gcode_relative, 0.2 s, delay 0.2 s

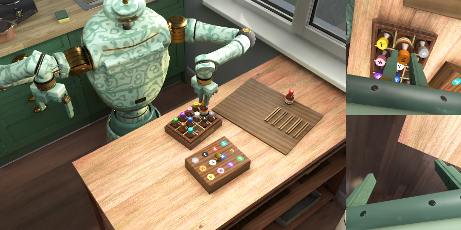R 362 -392 329, -1 1 -100, 74 67 0, 110. L 409 204 126, -1 1 -100, 96 28 -1, 21. Base. Camera 1412 -433 1237, -64 31 -71, 47 88 -4

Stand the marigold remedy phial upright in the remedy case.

T2 G91 G1 X-0.2 Y0.5 Z-13.5 A0.0 B0.0 C0.0 S11.8
